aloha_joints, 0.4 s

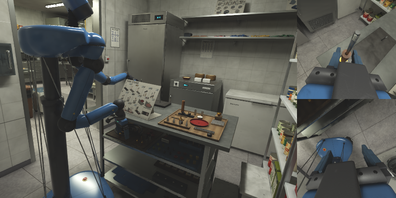R joints 0 -31 140 0 -100 -4, 269 -215 828, 15 0 -99, 8 -100 1, 94. L joints 25 52 49 39 -66 -53, 810 414 995, 73 -30 -62, -38 -92 -1, 38. Torso joints 645. Base. Camera -223 -1184 1383, 56 78 -26, 82 -57 5
[0.435, 0.904, 0.847, 0.684, -1.144, -0.923, 0.40, 0.000, -0.548, 2.451, 0.001, -1.753, -0.076, 1.00, 0.645, 0.000, 0.000, 0.000]

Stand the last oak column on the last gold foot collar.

[0.447, 0.880, 0.919, 0.678, -1.188, -0.900, 0.49, -0.001, -0.549, 2.453, 0.001, -1.752, -0.075, 1.00, 0.645, 0.000, 0.000, 0.000]
